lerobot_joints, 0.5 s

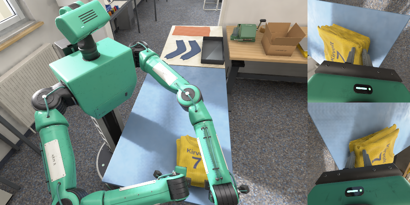R joints 66 23 -76 82 -86 77 -159, 590 1 87, -24 44 -86, -48 72 50, 24. L joints 85 -6 -117 33 103 -100 -109, 701 79 88, -31 39 -87, 48 -72 -50, 24. Torso joints 644. Base. Camera 761 -252 910, -54 44 -72, 70 71 -8
{"right_j1.pos": 65.8, "right_j2.pos": 23.0, "right_j3.pos": -76.2, "right_j4.pos": 82.3, "right_j5.pos": -85.6, "right_j6.pos": 76.6, "right_j7.pos": -159.3, "right_grip.pos": 22, "left_j1.pos": 85.2, "left_j2.pos": -5.7, "left_j3.pos": -117.4, "left_j4.pos": 32.6, "left_j5.pos": 103.2, "left_j6.pos": -100.5, "left_j7.pos": -108.9, "left_grip.pos": 21, "t1.pos": 643.8, "forward.pos": 0.0, "left.pos": 0.0, "turn_left.pos": 0.0}

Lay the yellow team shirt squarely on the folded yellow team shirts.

{"right_j1.pos": 67.5, "right_j2.pos": 23.5, "right_j3.pos": -77.3, "right_j4.pos": 82.8, "right_j5.pos": -87.5, "right_j6.pos": 77.8, "right_j7.pos": -158.3, "right_grip.pos": 25, "left_j1.pos": 86.0, "left_j2.pos": -5.0, "left_j3.pos": -115.7, "left_j4.pos": 34.1, "left_j5.pos": 103.3, "left_j6.pos": -97.7, "left_j7.pos": -108.3, "left_grip.pos": 24, "t1.pos": 643.9, "forward.pos": 0.2, "left.pos": -0.1, "turn_left.pos": 0.0}
